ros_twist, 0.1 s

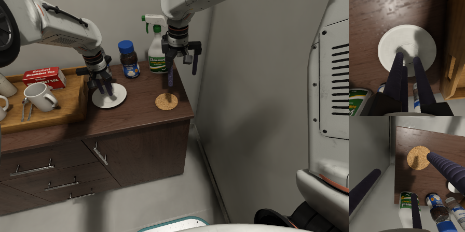R 655 -151 136, -3 1 -100, -81 59 3, 116. L 720 140 46, 0 0 -100, 0 100 0, 28. Camera 129 -17 585, 58 -14 -80, -23 -97 0

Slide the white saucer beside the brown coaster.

right_twist: {linear: {x: 0.000, y: 0.000, z: 0.000}, angular: {x: 0.00, y: 0.00, z: 0.00}}
right_gripper: {position: 0.116}
left_twist: {linear: {x: 0.004, y: -0.001, z: 0.000}, angular: {x: 0.00, y: 0.00, z: 0.00}}
left_gripper: {position: 0.028}
